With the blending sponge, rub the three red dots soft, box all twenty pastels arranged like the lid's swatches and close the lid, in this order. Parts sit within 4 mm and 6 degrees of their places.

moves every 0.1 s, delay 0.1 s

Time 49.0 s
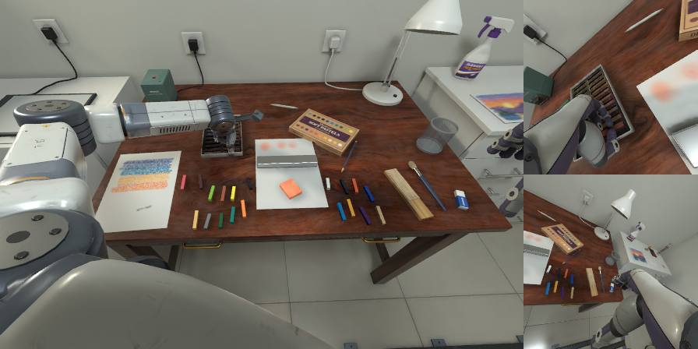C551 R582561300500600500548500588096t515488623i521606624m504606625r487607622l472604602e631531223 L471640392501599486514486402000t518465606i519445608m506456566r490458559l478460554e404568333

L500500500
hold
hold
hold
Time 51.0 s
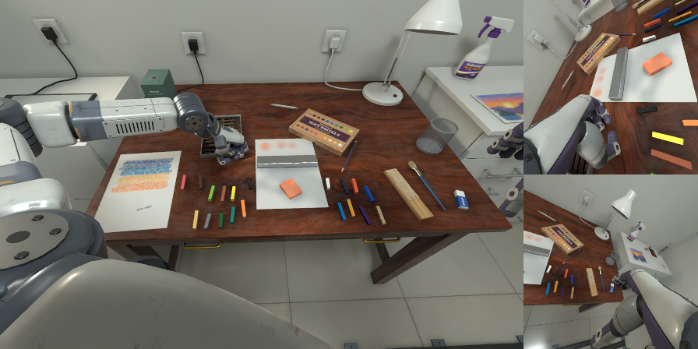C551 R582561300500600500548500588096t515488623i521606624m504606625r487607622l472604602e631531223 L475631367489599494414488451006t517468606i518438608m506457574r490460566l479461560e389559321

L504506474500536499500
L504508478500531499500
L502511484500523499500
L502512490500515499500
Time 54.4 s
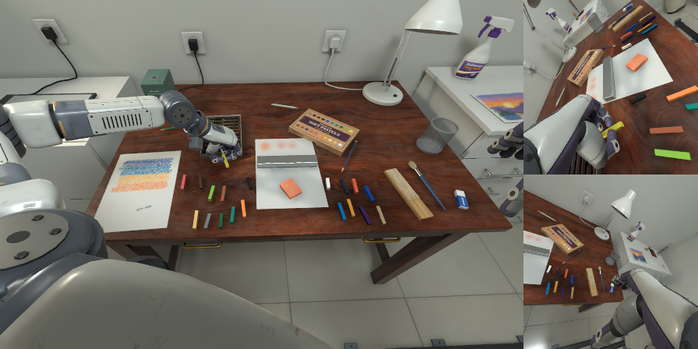C551 R582561300500600500548500588096t515488623i521606624m504606625r487607622l472604602e631531223 L469629373492600498411492456000t518465606i519445608m506456566r490459560l479459554e386558319

L480501568503460499500e516505516
L480501568503460499500e520506519
L480501567502461498500
L480500567503462499500
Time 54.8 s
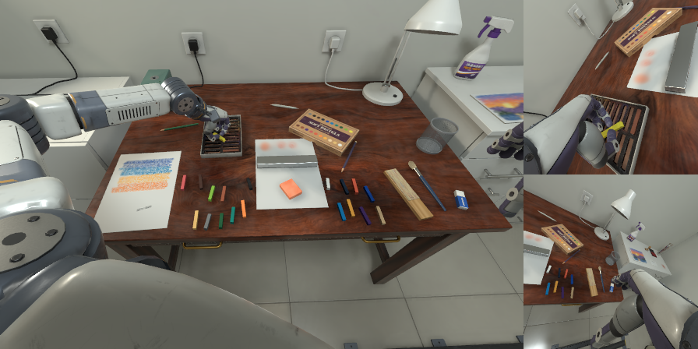C551 R582561300500600500548500588096t515488623i521606624m504606625r487607622l472604602e631531223 L461630400496600497447495415000t518465606i519445608m507456566r490459559l479459554e392560325

L481502564503463499500
L484506556503467499500
L487511548502472499500
L491517531501482500500
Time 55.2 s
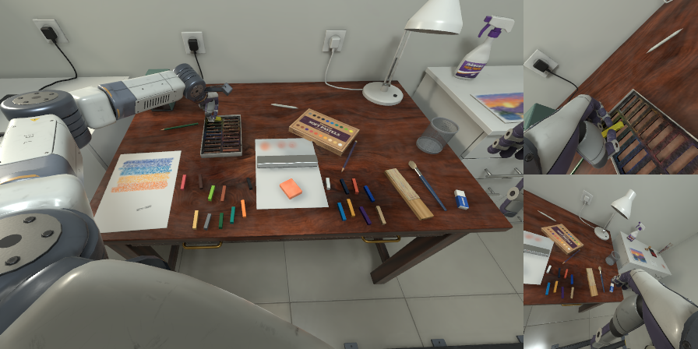C551 R582560300500600500548500588096t515488623i521606624m504606625r487607622l472604602e631531223 L453630425500600499494499400000t518465606i519445608m507456566r490459559l479459554e405565334

L496519516501491501500
L498515506501496501500
L500508502
hold
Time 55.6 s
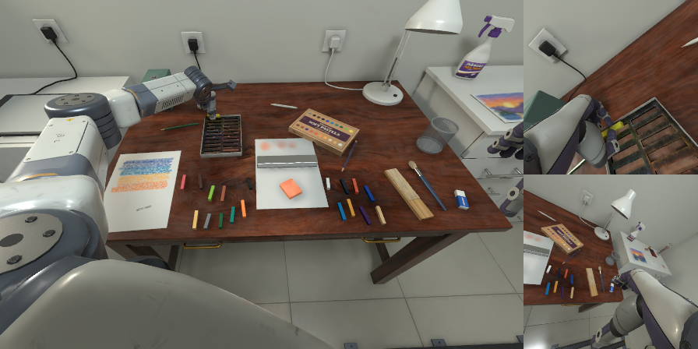C551 R582561300500600500548500588096t515488623i521606624m504606625r487607622l472604602e631531223 L451636434500600500512500401000t518465606i519445608m507456566r490459559l479459554e414569338

hold
hold
hold
L499504500496501500500
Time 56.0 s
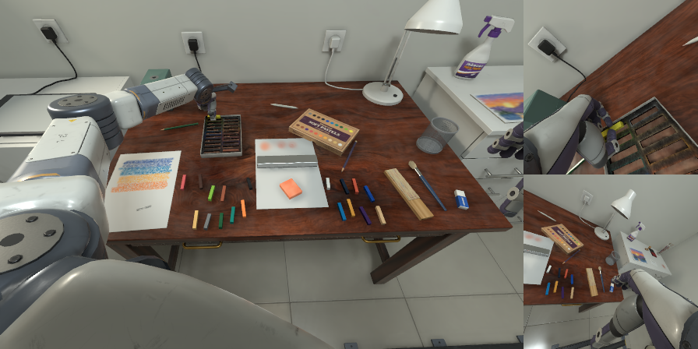C551 R582561300500600500548500588096t515488623i521606624m504606625r487607622l472604602e631531223 L451637434500600500512500401000t518465606i519445608m507456566r490459559l479459554e415569339

L499507500493502500500
L500507501499502500500
L501505500507501501500
L500504497512500501500
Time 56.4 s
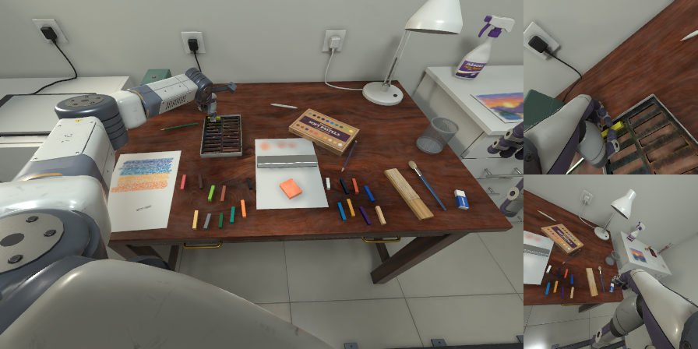C551 R582561300500600500548501588096t515488623i521606624m504606625r487607622l472604602e631531223 L450639434500600497510497401000t518465606i519445608m507456566r490459559l479459554e417570339

L501502496512500501500
L501503498512500501500e488501493
L501502501511500500500
L499501500508500500500
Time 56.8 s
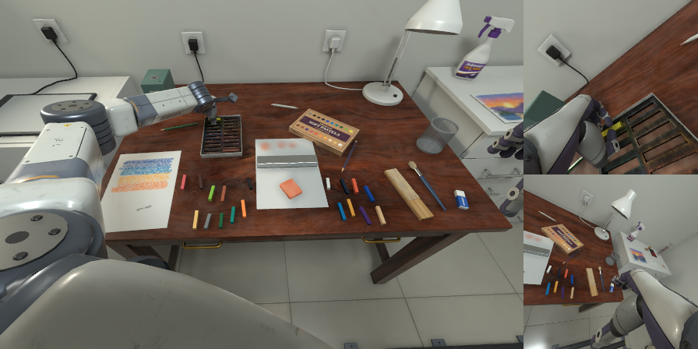C551 R582561300500600500548500588096t515488623i521606624m504606625r487607622l472604602e631531223 L451640434498599514510514402000t518465606i519445608m507456566r490459559l479459554e411571337

L498501499
L498500499
L500500500
L501500500
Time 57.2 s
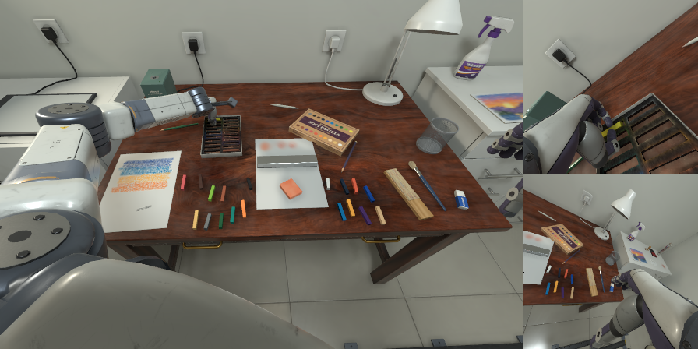C551 R582561300500600500548500588096t515488623i521606624m504606625r487607622l472604602e631531223 L450640434498598519510519402000t518465606i519445608m507456566r490459559l479459554e409571335

hold
hold
hold
L500499500t500497499
L500498500t500499500i500501500
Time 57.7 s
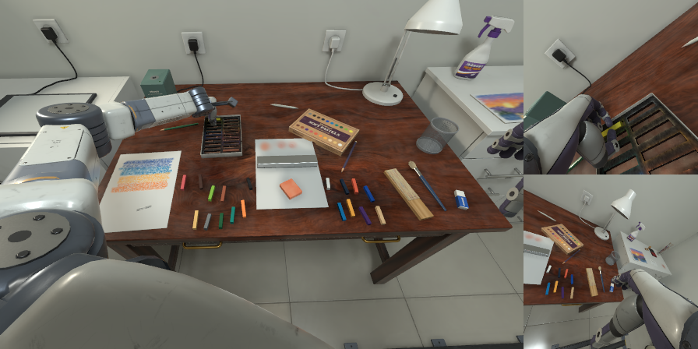C551 R582561300500600500548500588096t515488623i521606624m504606625r487607622l472604602e631531223 L451640434498598519510519402000t518465606i519445608m507456566r490459559l479459554e410571335

L500498500t500501500i500499500
L500497500t500504501i499496500
L501489499500501500500t500505501i499495500
L506480496500503500500t500502500i499494500m500500502r500500502l500500502
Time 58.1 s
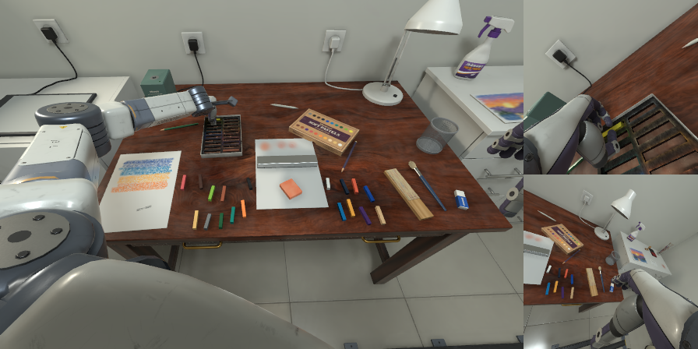C551 R582561300500600500548500588096t515488623i521606624m504606625r487607622l472604602e631531223 L451639434498598519510519402003t518467607i518443608m507456566r490459559l479459554e409571335

L523476485500512500500m500500505l500501504
L542479471499521501500i500498499m500500506e488486496
L555487462499528501500m500500505r500500502l500502503
L561495458499531501500m500500502l500501502
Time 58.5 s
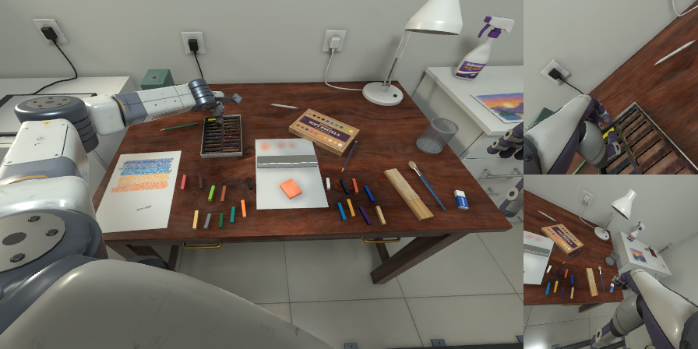C551 R582561300500600500548500588096t515488623i521606624m504606625r487607622l472604602e631531223 L462630426501598518491518402006t518468606i518438608m507457571r491459561l479460557e405567334

L564501456499533501500m500500502r499500502
L564502456498533502500r499500502
L564501457498533501500e515497510
L565501457498533501500r500500502l501500501e519496512
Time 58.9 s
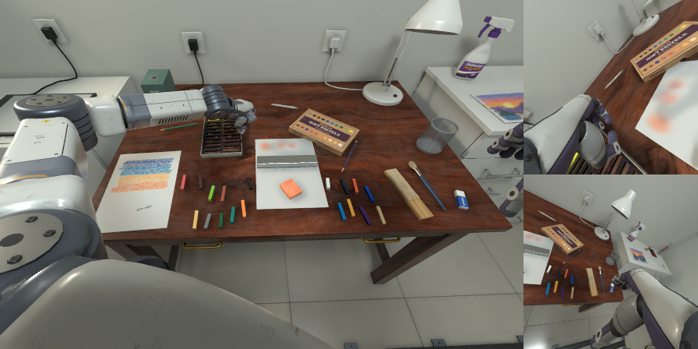C551 R582561300500600500548500588096t515488623i521606624m504606625r487607622l472604602e631531223 L488630409506599515448516416006t518468606i518438608m507457574r490459564l478461559e406566334

L564501457499532501500e524497514
L565501456498533501500r500501501
L563501458498532501500r500501501
L563500458499532501500
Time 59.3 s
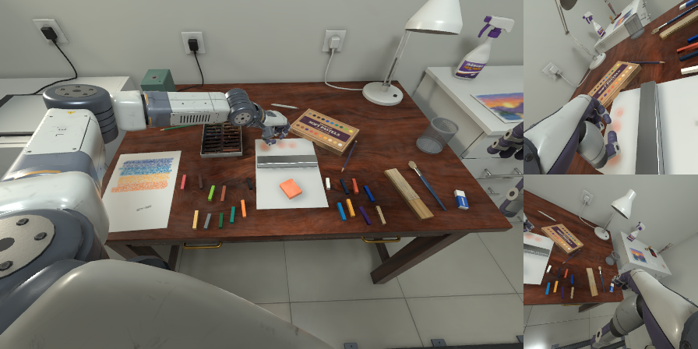C551 R582561300500600500548500588096t515488623i521606624m504606625r487607622l472604602e631531223 L514630391510599509416513447006t518468606i518438608m507457574r490459566l479461560e415565340

L562501458499532501500
L560500460499531501500
L555503464499528501500e547510508
L545506470499523501500e541511504
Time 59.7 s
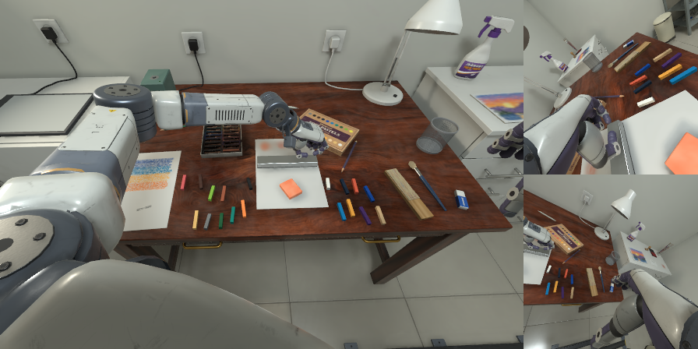C551 R582561300500600500548500588096t515488623i521606624m504606625r487607622l472604602e631531223 L541631372511599502401511492006t518468606i518438608m507457574r490460566l479461560e437569346

L531511479499516500500e532512501
L519515487499510500500
L508512495
L502507498
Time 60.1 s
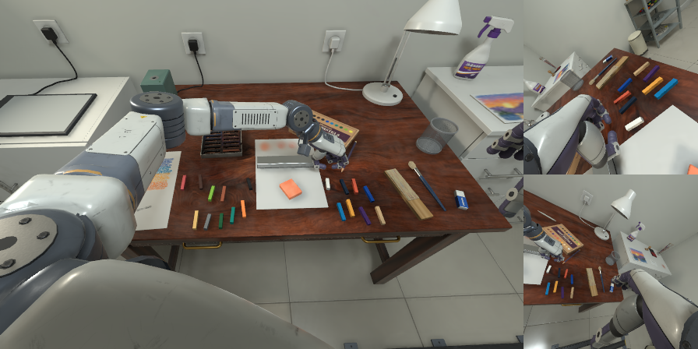C551 R582561300500600500548500588096t515488623i521606624m504606625r487607622l472604602e631531223 L550636366510599499401510508006t518468606i518438608m507457574r490460566l479461560e446572346

hold
hold
hold
L499504493500501500500
L498508484
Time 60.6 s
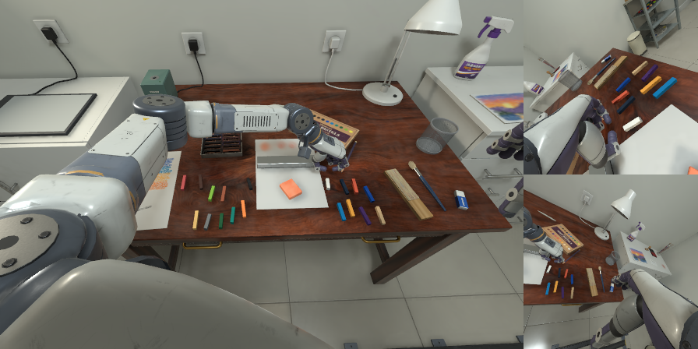C551 R582561300500600500548500588096t515488623i521606624m504606625r487607622l472604602e631531223 L550637366510599499401510508006t518468606i518438608m507457574r490460566l479461560e446574345

L497512478
L498511480
L498511486
L499508493
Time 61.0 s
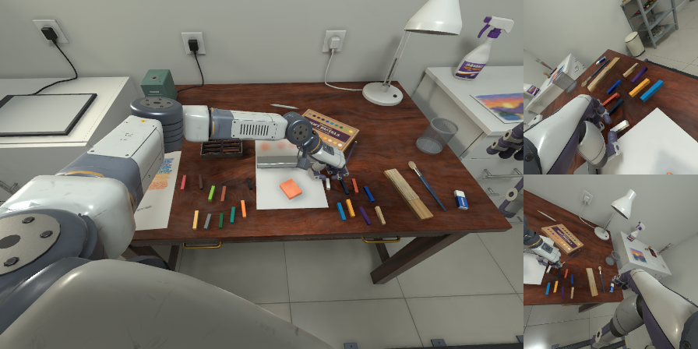C551 R582561300500600500548500588096t515488623i521606624m504606625r487607622l472604602e631531223 L550641359510599499401510509006t518468606i518438608m507457574r490460566l479461560e444575345

L500505497
hold
hold
hold
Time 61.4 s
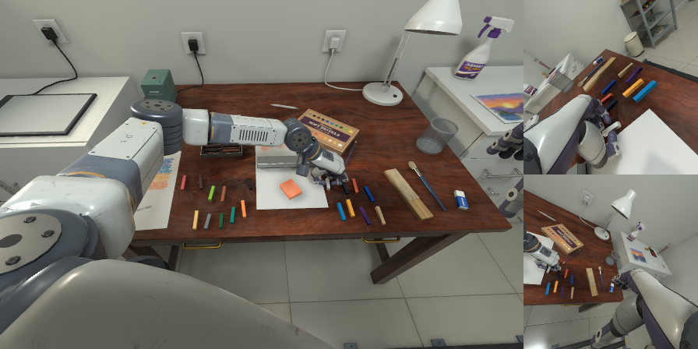C551 R582561300500600500548500588096t515488623i521606624m504606625r487607622l472604602e631531223 L549643357510599499401510509006t518468606i518438608m507457574r490460566l479461560e444576345

Lt500495500i501505500
hold
Li500505500
Li500505500
Li500505500
Lt500502499i500501499r500500499l500500499
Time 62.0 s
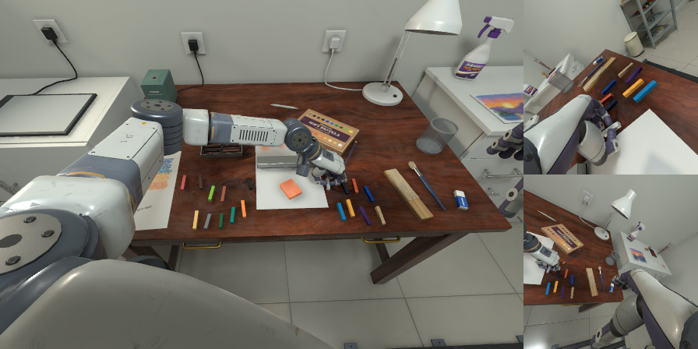C551 R582561300500600500548500588096t515488623i521606624m504606625r487607622l472604602e631531223 L549643357510599499401510509000t518464607i518443608m507457574r490460566l479461560e444576345

Lt500500498i500501498m500500497r500500497l500500497
hold
L500495500t500497499i500504499m500500497r500500497l501500497
L500485500m500500497r500500497l501499497
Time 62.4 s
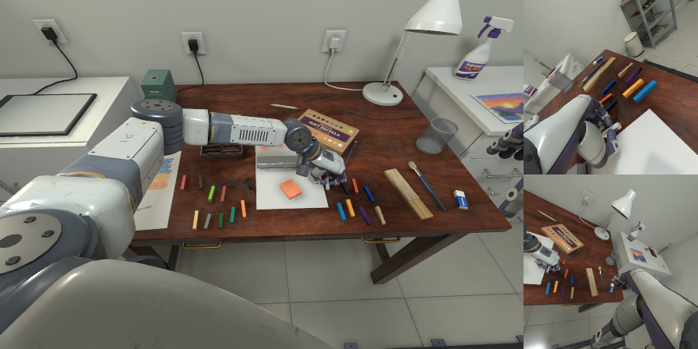C551 R582561300500600500548500588096t515488623i521606624m504606625r487607622l472604602e631531223 L549643357510599499401510509000t517465605i519444607m507457572r490460564l479461558e444576345

L492474508500495500500m500500497e489482504
L478467520500487501500m500500497r500499498e476474504
L463470535499478501500i501503498l500499499e465473501
L453483544498471501500t501496498m500499498r500499499l500499499
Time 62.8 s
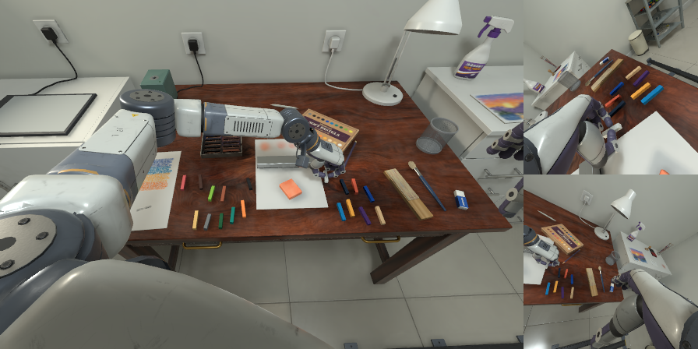C551 R582561300500600500548500588096t515488623i521606624m504606625r487607622l472604602e631531223 L546634360510600500400510501000t517465606i519445608m507457568r490460561l479460555e439569346

L447495551498467501500
L446500552498466502500
L445500553498465502500
L445500552498466502500
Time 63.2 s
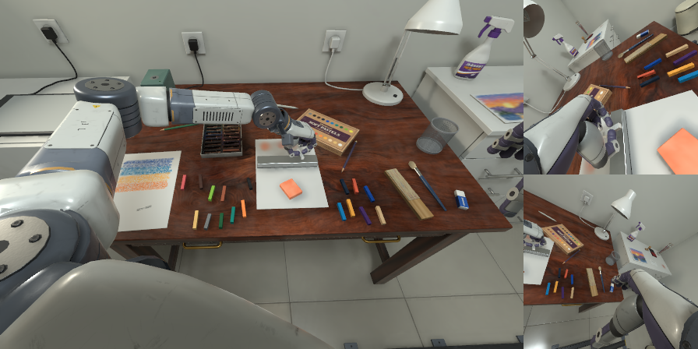C551 R582561300500600500548500588096t515488623i521606624m504606625r487607622l472604602e631531223 L523630382507600501412507453000t518465606i519445608m507456566r490459560l479459554e421564342

L445500552499466502500e481495493
L445500553499466502500e487495495
L446500552499466502500e494497498
L446501552498466502500e498499499
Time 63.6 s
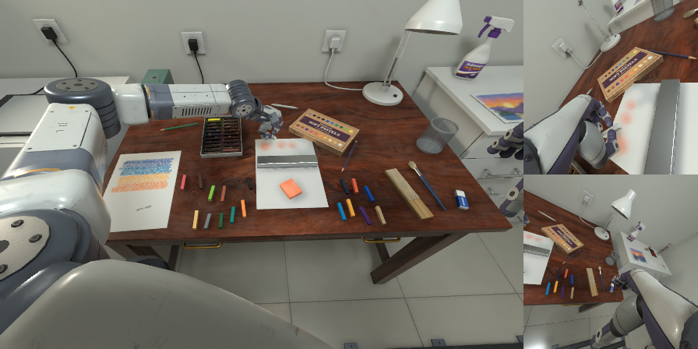C551 R582561300500600500548500588096t515488623i521606624m504606625r487607622l472604602e631531223 L503629401505600502438505421000t518465606i519445608m507456566r490459560l479459554e416562341

L447500552498466502500e505501502
L448500552499467502500e510501504
L453503546499470502500e515502506
L457507541499473502500e519504507
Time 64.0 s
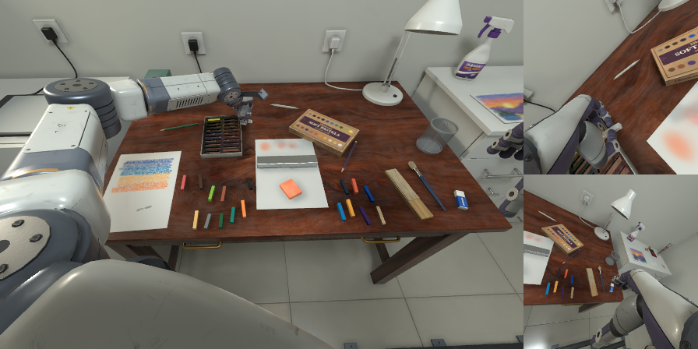C551 R582561300500600500548500588096t515488623i521606624m504606625r487607622l472604602e631531223 L479630424502600501486501401000t518465606i519445608m507456566r490459560l479459554e419563342

L469513530499480501500e520506507
L483518518500488501500
L493517508
L498511503
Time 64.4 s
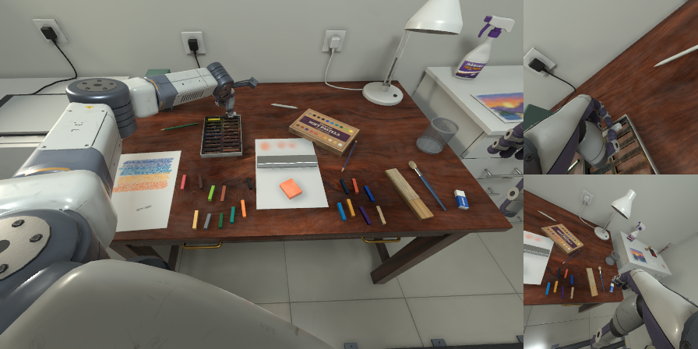C551 R582561300500600500548500588096t515488623i521606624m504606625r487607622l472604602e631531223 L468634434501600500510500400000t518465606i519445608m507456566r490459560l479459554e424564343

L500506500
L501502500500499500500
hold
L500500500500500500500
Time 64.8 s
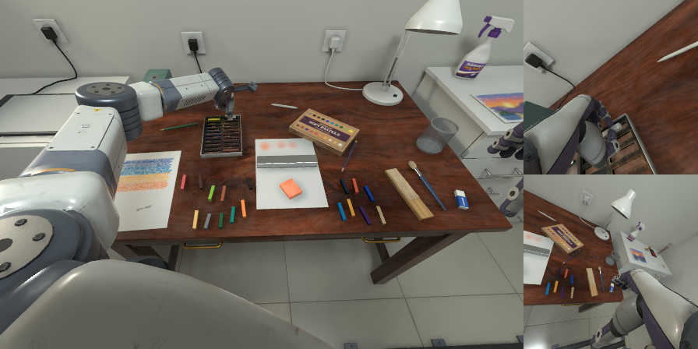C551 R582560300500600500548500588096t515488623i521606624m504606625r487607622l472604602e631531223 L467637435500600500511500401000t518465606i519445608m507456566r490459560l479459554e426566343

L500500500
hold
L500500500
L500503500502500500500
L499506501504500500500
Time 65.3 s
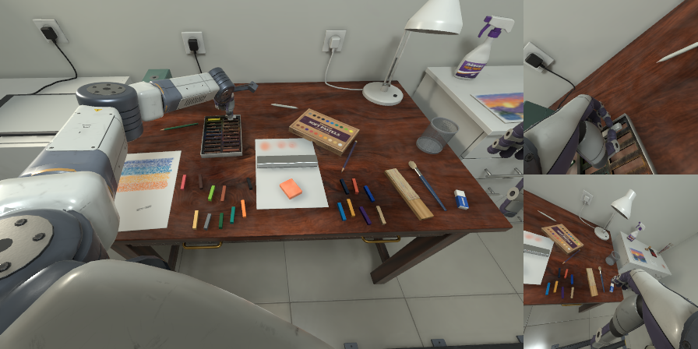C551 R582561300500600500548500588096t515488623i521606624m504606625r487607622l472604602e631531223 L467637435500600500511500401000t518465606i519445608m507456566r490459560l479459554e426566344

L499507501506500501500
L499505501507500501500
L501503498507500501500
L501502497507500500500
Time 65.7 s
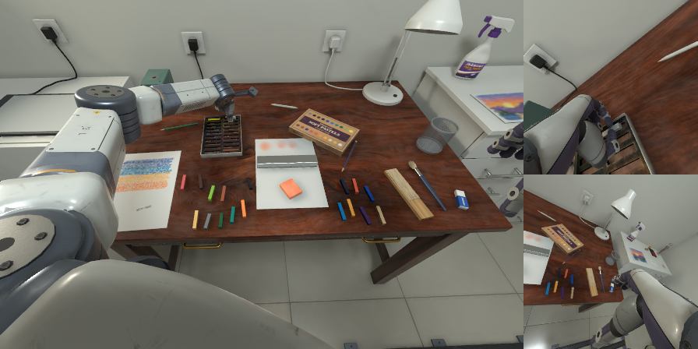C551 R582561300500600500548500588096t515488623i521606624m504606625r487607622l472604602e631531223 L467639436499600507511507401000t518465606i519445608m507456566r490459560l479459554e424567343

L501502498507500500500
L500502501507500501500
L500501501
L498501499502500500500
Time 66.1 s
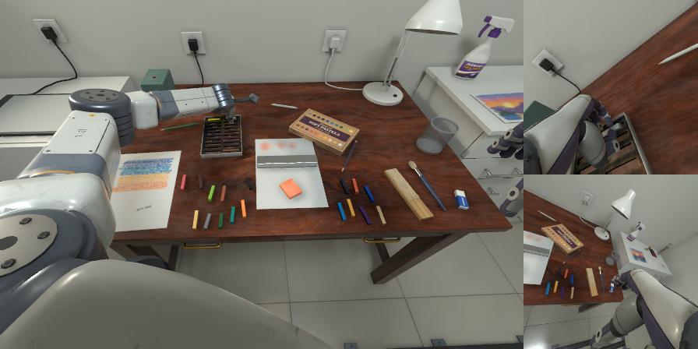C551 R582561300500600500548500588096t515488623i521606624m504606625r487607622l472604602e631531223 L467640436498598518511518402000t518465606i519445608m507456566r490459560l479459554e422569342

L499500499
hold
hold
hold
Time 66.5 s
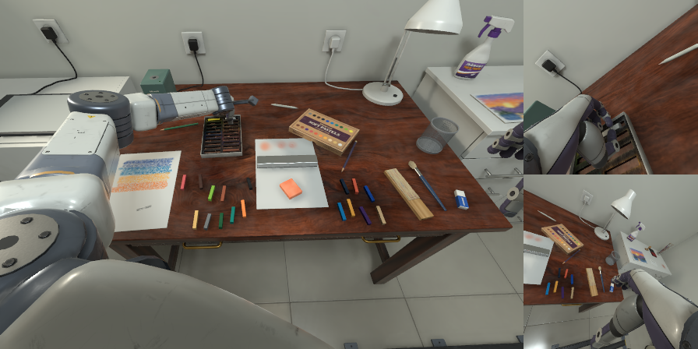C551 R582561300500600500548500588096t515488623i521606624m504606625r487607622l472604602e631531223 L467640435499598519511519402000t518465606i519445608m507456566r490459560l479459554e421569341

L501499500t500498499i500501499
L501498500t501500500i500501500
Lt500502500i500498500
L500497500t500505500i500496500
L499490499500501500500t500504500i500494500m500500501r500500501l500500501
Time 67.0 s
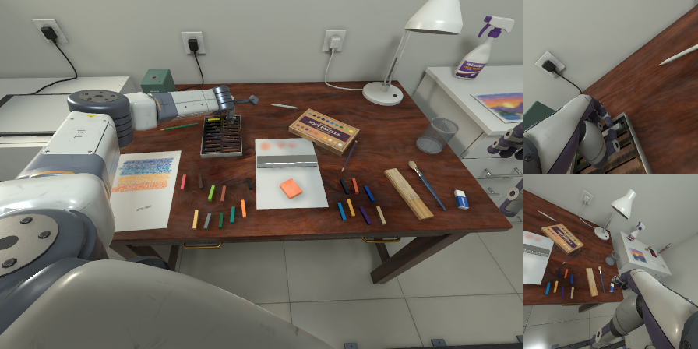C551 R582561300500600500548500588096t515488623i521606624m504606625r487607622l472604602e631531223 L467640436499598519511519402000t518466606i519445608m507456566r490459560l479459554e421569341

L500482494500504501500t500501500i499495500m500501504r500500502
L500477475499515502500m500501505r500501505l500500503
L501478454497527503500m500500505l500500502e453479480
L499486439496536503500m500500504r500501503e447477473
